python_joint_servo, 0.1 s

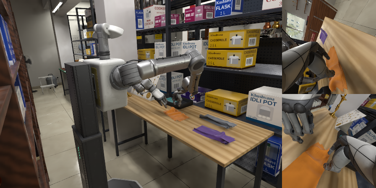R joints 95 33 -128 79 3 24 86, 646 15 82, -2 2 -100, 8 100 2, 22, tips 14 24 134, 17 77 136, 7 47 80, -11 44 71. L joints 65 56 -94 129 21 -37 16, 531 51 88, 49 -1 -87, 3 100 1, 28, tips 14 -21 134, 16 -81 135, 7 -47 80, -11 -43 71. Torso joints 733. Base. Camera -340 -1016 597, 51 82 -28, 84 -54 -6
right.servo_j([1.663, 0.576, -2.226, 1.384, 0.057, 0.425, 1.498])
right.gripper.move(0.022)
right.move_thumb(0.014, 0.024, 0.134)
right.move_index(0.017, 0.077, 0.136)
right.move_middle(0.007, 0.047, 0.080)
right.move_ring(-0.011, 0.044, 0.071)
left.servo_j([1.130, 0.977, -1.646, 2.249, 0.360, -0.639, 0.279])
left.gripper.move(0.028)
left.move_thumb(0.014, -0.021, 0.134)
left.move_index(0.016, -0.081, 0.135)
left.move_middle(0.007, -0.047, 0.080)
left.move_ring(-0.011, -0.043, 0.071)
torso.move(0.733)
base.move(0.000, 0.000, 0.000)

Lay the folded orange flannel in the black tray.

right.servo_j([1.636, 0.570, -2.227, 1.362, 0.062, 0.436, 1.491])
right.move_thumb(0.014, 0.023, 0.135)
right.move_index(0.016, 0.077, 0.136)
right.move_middle(0.007, 0.047, 0.079)
right.move_ring(-0.011, 0.044, 0.072)
left.servo_j([1.140, 0.959, -1.646, 2.238, 0.376, -0.632, 0.278])
left.move_thumb(0.013, -0.020, 0.134)
left.move_index(0.017, -0.081, 0.135)
left.move_ring(-0.011, -0.043, 0.072)
